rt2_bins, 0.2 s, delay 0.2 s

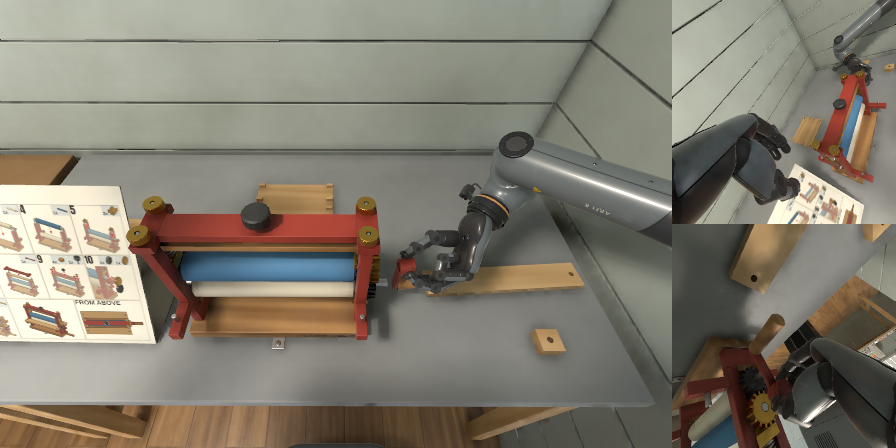R 414 -126 152, -19 98 -9, -74 -21 -64, 17, tips 16 28 123, 25 63 124, 6 60 125, -14 43 57. L 375 350 448, 1 -1 -100, -82 57 -1, 37, tips 17 -20 124, 26 -74 125, 6 -74 125, -13 -40 67. Base. Head 0 50. Camera 127 0 611, 64 0 -77, 0 -100 0

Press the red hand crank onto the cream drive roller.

0 127 129 114 126 134 122 249 128 128 129 128 128 128 128 128 127 128 128 128 128 128 128 128 128 128 156 128 128 128 128 128 128 128 128 128 128 128 128 128 128 128 128 128
